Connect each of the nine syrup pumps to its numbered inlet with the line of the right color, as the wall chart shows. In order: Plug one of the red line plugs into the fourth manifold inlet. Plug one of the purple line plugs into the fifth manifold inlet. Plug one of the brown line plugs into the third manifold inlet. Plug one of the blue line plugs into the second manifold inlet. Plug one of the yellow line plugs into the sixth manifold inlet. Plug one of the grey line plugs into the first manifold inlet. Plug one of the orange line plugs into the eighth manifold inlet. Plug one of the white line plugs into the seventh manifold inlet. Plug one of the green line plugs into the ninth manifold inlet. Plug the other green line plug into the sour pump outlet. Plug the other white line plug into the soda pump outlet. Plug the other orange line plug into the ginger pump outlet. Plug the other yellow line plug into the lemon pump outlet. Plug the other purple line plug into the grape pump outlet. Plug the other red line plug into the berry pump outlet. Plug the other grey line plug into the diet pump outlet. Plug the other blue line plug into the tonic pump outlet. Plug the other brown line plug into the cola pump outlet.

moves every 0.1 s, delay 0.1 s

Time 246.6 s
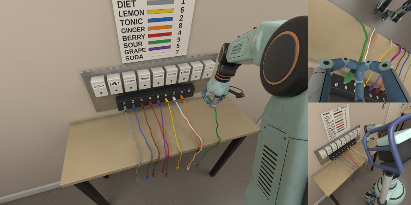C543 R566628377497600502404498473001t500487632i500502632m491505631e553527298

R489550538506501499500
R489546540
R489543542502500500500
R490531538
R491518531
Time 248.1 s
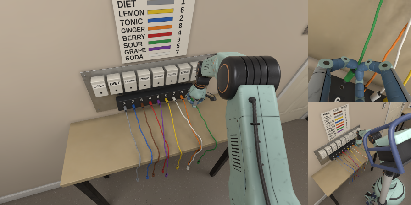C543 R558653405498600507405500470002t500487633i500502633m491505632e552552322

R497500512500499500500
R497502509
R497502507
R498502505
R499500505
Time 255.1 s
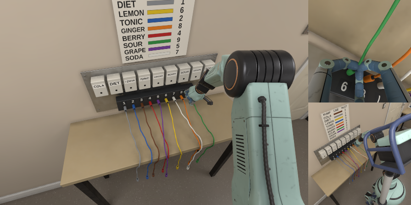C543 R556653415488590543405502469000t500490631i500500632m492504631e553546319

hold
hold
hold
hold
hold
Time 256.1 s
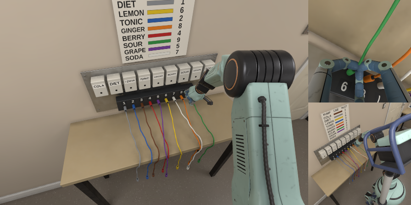C543 R556653414488589543405502469000t500490631i500500632m491504632e553545318

R501500498t500498499i504502496m502500496
R500499498t500488502i518510500m490507500
R501494495t500487502i521511501m488508502
R503490489499501500500t500489502i520510502m490506503
R506489479499506503500t500496500i509505501
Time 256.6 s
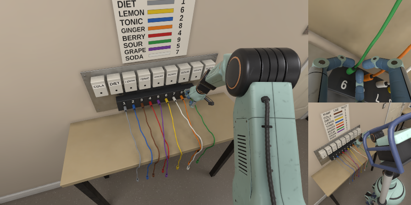C543 R557651411488590543405502470028t500477633i519511632m482511632e553542315

R510489468498510506500i502501500
R518481458497512506500t500501500i498499500
R523472452496511506500t500501500
R525464454495508505500t500501500
R527460457494506504500
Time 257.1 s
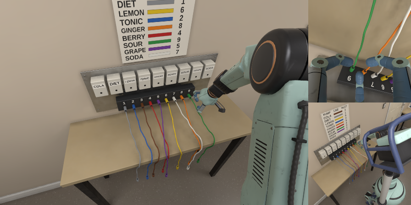C543 R566638389487590541401491488030t500477633i520512632m480512633e556527298

R529461458493507503500
R530465457491510504500
R533476454489516506500
R536491452488521508500
R536507454489525510500
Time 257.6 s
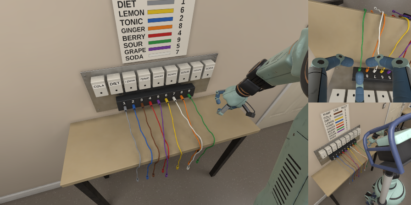C543 R583624365485594530403480515030t500477633i520511632m480512633e557518281

R533520460490529512500
R530528466490531513500
R526531470491531513500
R522532473493531513500
R519533474493531513500
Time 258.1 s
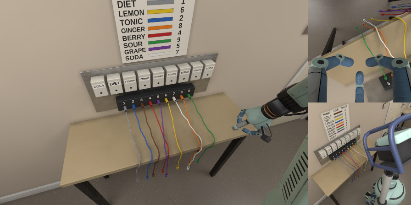C543 R598638346477594527434465567030t500477633i520511632m480512633e567521283

R516534476492531514500
R513534480492530515500
R509535483492529517500
R506535485492528518500
R504535488492528518500
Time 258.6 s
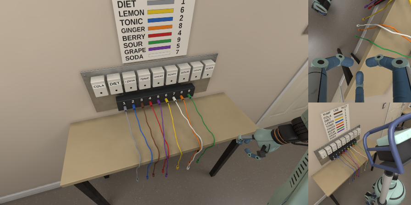C543 R604657335464589529493466594030t500477633i520511632m480512633e584530290

R502535491492527519500
R500535494492526520500
R499535496492526521500
R498536498492526521500
R497537499492525522500
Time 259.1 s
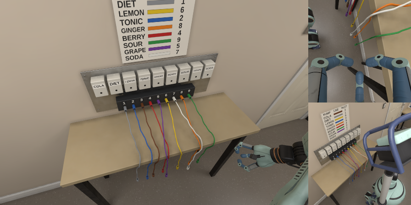C543 R603677332449577539549489586030t500477633i520511632m480512633e603548297

R496537501492525523500
R496537502492524523500
R497540504493524523500
R498543505493524524500
R498546507493524525500
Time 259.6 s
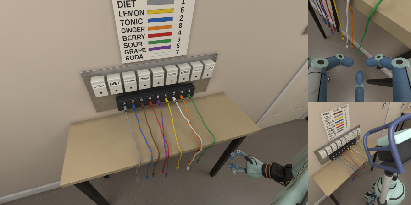C543 R601698334439557555578531555030t500477633i520511632m480512633e620577301

R498547509493522525500
R496551513493520526500
R493555515494519528500
R488558516495516530500
R482558515497512530500
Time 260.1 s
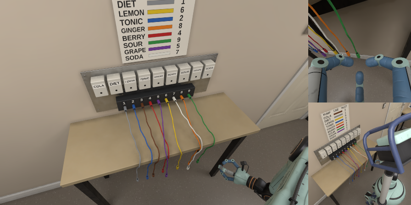C543 R598726341438532571563575521030t500477633i520511632m480512633e623620302

R473555511501507527500
R466551505506504522500
R469536498509501513500
R475522494509500506500
R485511496505500502500
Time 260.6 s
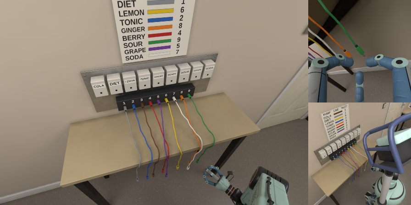C543 R583747343434503575534590527030t500477633i520511632m480512633e607660295

hold
hold
hold
hold
R499494505501500500500
R497487510
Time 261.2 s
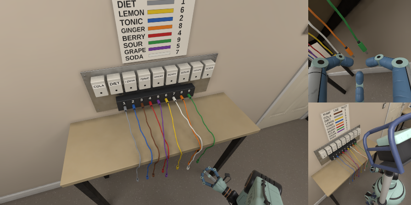C543 R581748343435501576534590528030t500477633i520511632m480512633e605661295

R494482516500500499500
R490480520500500498500
R486485523501500498500
R483492523501500498500
R484496519
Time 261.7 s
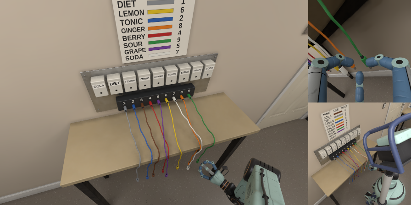C543 R576740353435502576537588529030t500477633i520511632m480512633e602652307

R489498514500500499500
R494500507
hold
R500500500
hold
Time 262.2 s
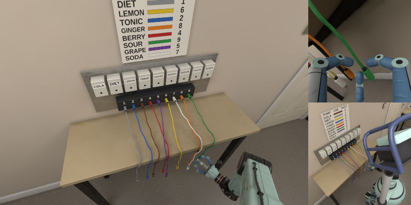C543 R572739358435503576538588529030t500477633i520511632m480512633e599651310

Rt500505500i496498500m505497500
hold
Ri496498500
R500499501t500504500i496498500m505497499
Rt500504500i496498500m505497500
R500500500t500504500i496497500
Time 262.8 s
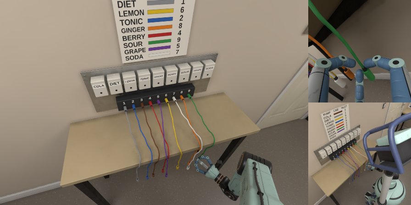C543 R572739359435503576538588529016t500484633i514509633m487508633e599651310

Rt500504500i500499500m500500499
Rt500504500i501500500m499501500
Rt500505500m499501500
Rt500505500
Rt500505500
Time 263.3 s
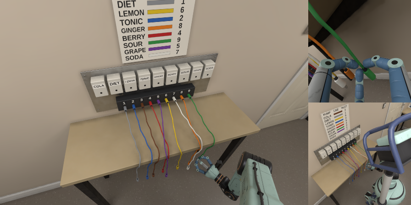C543 R572739359435503576538588529011t500490633i515508633m487507633e599651310

Rt500505500
Rt500506500
Rt500506500
Rt500502498i498499499m501500499
R501496499t500508493i488493492m512494492
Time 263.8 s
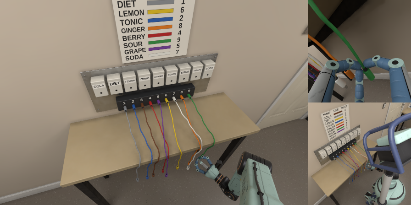C543 R572739359435503576538588529008t500497634i515509633m487507633e599651310

R503491497t500515486i479487483m521488483
R505486494t500519482i474484476m524486477
R506484492t500518484i477485478m521488479
R506487496
R502496498t500514489i481488485m518490484
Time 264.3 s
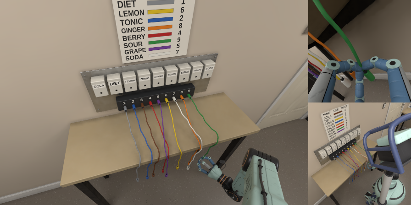C543 R574733356435503576538588529000t500499630i511507630m492505630e604644311

Rt500510492i485490489m514492489
Rt500507496i490493494m509494494
Rt500507495i489493493
R501499498499500499500t500508494m510495492
R510494491496500499500t500509493m511494492
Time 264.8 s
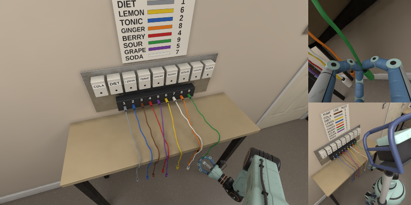C543 R574732355435504576538588528001t500498632i512507632m491504631e604643311

R520486482493501499500i487492491m512494491
R526474477488501496500t500510492i485491490m513493490
R526462475484501493500t500512490i483490487m515492487
R517452477483499489500t500514488i481489484m517490484
R506447480483497485500t500516486i479487482m519489482
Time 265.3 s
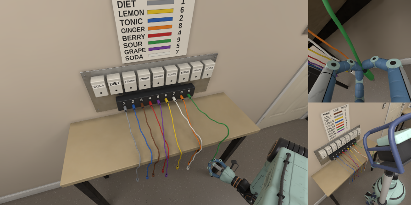C543 R586717344439528574548587507000t500499632i512507631m492505631e618614308

R497442483486491481500t500517484i477486479m521488479
R491443486490484480500t500518484i476486478m522487478
R490442488494479477500
R491445490497475476500
R494450493499474475500
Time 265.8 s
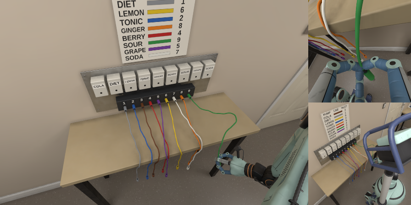C543 R583688336441563550577563512000t500500631i511508631m492505631e606562307

R497454496502474475500
R499456498503473475500
R500457500504473476500
R500459503506473478500
R498459507507472478500
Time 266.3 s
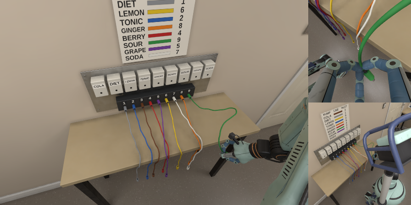C543 R583665334456585530581523554000t500500631i511508631m492505631e580532296

R496460512508472480500
R493460515508470482500
R490460518507469484500i477485479
R488461520507468485500
R486463521506468487500
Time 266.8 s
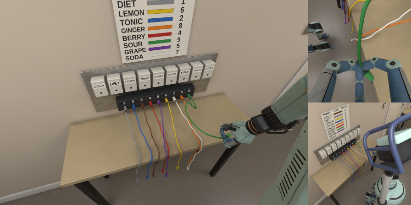C543 R579643343472593523541490591000t500500631i510508631m492505631e561519282

R484463521504468488500
R483463521503468488500t500516485i479486481m521488479
R483463522503468487500t500513489i482488486m518490485
R483464527502469486500
R482467533503470486500t500515487i480486483m520489482
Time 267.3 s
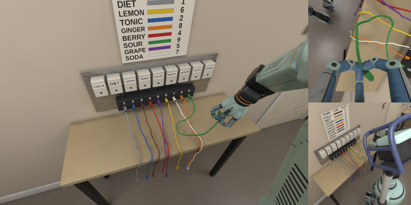C543 R570623355486598515478482596000t500499632i510508631m491504631e552516276

R478477541503473489500t500517484i478485480m522488478
R475488547503477491500t500516486i480486483m520489481
R473499551504483494500t500517484i478485480m522488478
R473507551503488497500t500518483i478485479m523487477
R476510551502491499500
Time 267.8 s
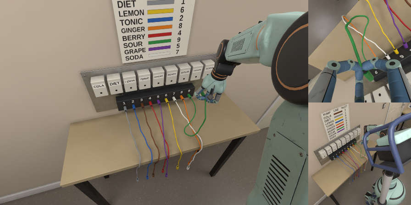C543 R557617380495599516441484579000t500499632i510508631m492504631e550522290

R478511551502492499500
R484511542502494499500
R490509530502497500500
R495504515
R499501505t500517485i479485481m522488479
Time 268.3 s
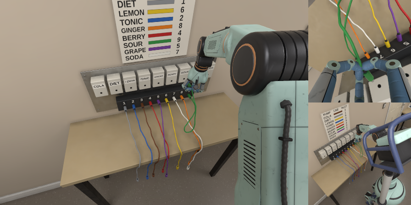C543 R549622400495598517433484572000t500499632i510508630m492504631e548533305

Rt500515487i481487484m520489482
Rt500512490i485489489m516492487
Rt500509493i489491493m512494491
hold
R499500501500499500500
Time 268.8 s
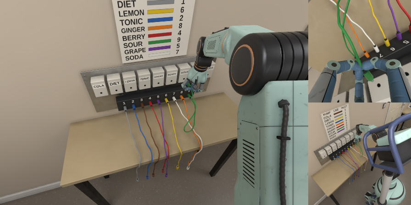C543 R549622400495598518433483573000t500498633i510508631m491504632e548533306

R497499507501496500500
R496498514501493499500
R496499515501495499500
R497501513
R499501509
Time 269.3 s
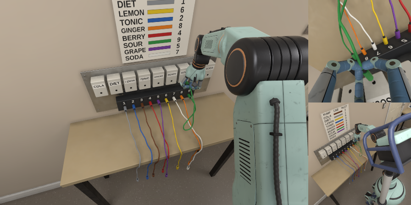C543 R547622406495598519428483567000t500498633i510508631m491504632e548537310

R500502507
R500501506
R499501505
R499500504
R498499504t500511491i487491491m513494490
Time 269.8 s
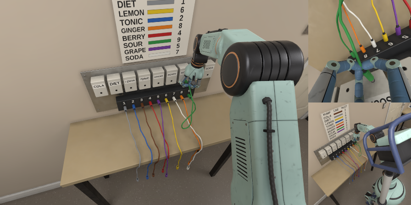C543 R547622409495598519428483567000t500498633i510507631m491503632e548539312

R498498505503500501500t500514489i485490488m516493487
R498497505505500501500t500515487i482489485m518492484
R499498503504500501500t500517485i480488483m520490481
Rt500519483i478486480m522489478
Rt500520482i477485478m524488476
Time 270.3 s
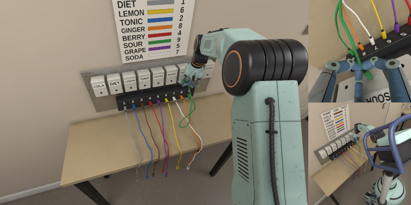C543 R547621410493597524428479566000t500498633i510507631m491503632e548538311

hold
R500499502501500500500t500520482
R499500504505500502500
R498500506510500503500
R497500507513500504500
R497500508513500504500i477486478
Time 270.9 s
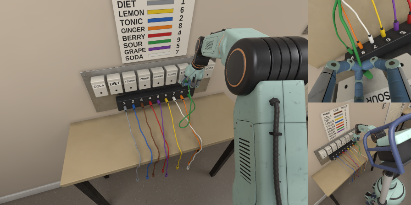C543 R546622411490594533429470563000t500498632i510507631m491503632e548534307

R498500509508500502500
R498499510
R497500511
R497501509
hold
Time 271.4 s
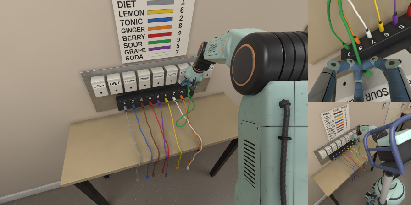C543 R546621413488590542429463560000t500498632i510506631m492502632e548533306

hold
R499500503t500517485i479488482m521491480
R500500499t500503493i490494491m509498490
R500501499t500485501i504502500m495506499
R501500498t500482500i510505502m489509501
